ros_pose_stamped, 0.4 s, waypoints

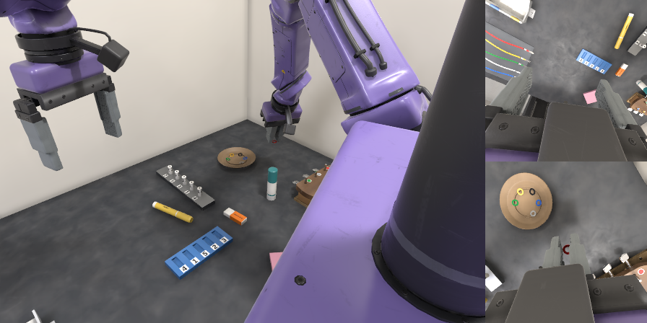R 390 -592 126, 27 -27 -92, -71 -71 -1, 14. L 482 -92 333, 0 0 -100, 0 -100 0, 94. Base. Camera 90 146 560, 40 -73 -55, -88 -48 0
right_pose: {position: {x: 0.3902, y: -0.5925, z: 0.1257}, orientation: {x: 0.906, y: -0.376, z: 0.181, w: 0.071}}
right_gripper: {position: 0.0142}
left_pose: {position: {x: 0.4822, y: -0.0921, z: 0.3330}, orientation: {x: -1.000, y: 0.000, z: 0.001, w: 0.000}}
left_gripper: {position: 0.0940}
base: {forward: 0.0000, left: 0.0000, turn_left: 0.000}

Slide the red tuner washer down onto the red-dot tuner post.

right_pose: {position: {x: 0.2461, y: -0.6145, z: 0.1151}, orientation: {x: 0.906, y: -0.377, z: 0.178, w: 0.071}}
right_gripper: {position: 0.0120}
left_pose: {position: {x: 0.4822, y: -0.0921, z: 0.3331}, orientation: {x: -1.000, y: 0.000, z: 0.000, w: 0.000}}
base: {forward: 0.0003, left: 0.0000, turn_left: 0.000}
